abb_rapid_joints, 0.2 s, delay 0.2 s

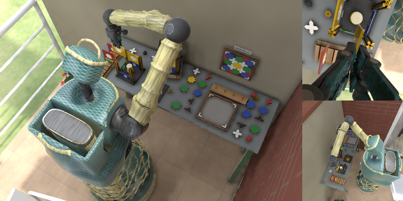R joints 138 11 68 114 -48 -66 -4, 498 160 277, 1 0 -100, -100 3 -1, 3. Torso joints 617. Base. Camera -401 -694 1678, 40 29 -87, 49 -87 -6
MoveAbsJ [138.1,10.7,68.2,114.1,-47.7,-65.6,-3.7], vmax, fine, tool0;
g_MoveTo 3.1;
Set_torso [617.0];
Set_base [0.0,0.0,0.0];

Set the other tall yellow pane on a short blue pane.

MoveAbsJ [141.1,15.8,68.3,123.3,-47.7,-64.1,-0.1], vmax, fine, tool0;
g_MoveTo 0.0;
